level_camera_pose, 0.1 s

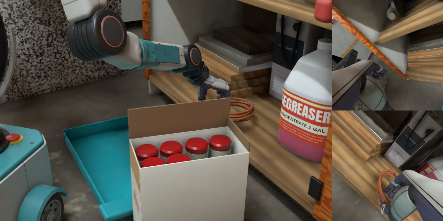R 137 567 1169, 5 100 4, 85 -6 52, 23, tips 14 32 120, 20 72 123, 3 67 123, -12 69 120, -28 72 108. L -156 253 1435, 0 100 0, -32 0 -95, 93, tips 15 10 122, 21 -103 119, 4 -105 123, -13 -106 119, -28 -102 98. Camera 737, 0 44 90, 100 1 0
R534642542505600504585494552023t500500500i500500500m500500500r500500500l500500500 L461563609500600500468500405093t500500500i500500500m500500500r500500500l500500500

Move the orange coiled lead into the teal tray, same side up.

R522641540506600504585493552008t504534482i500481496m501484493r501492497
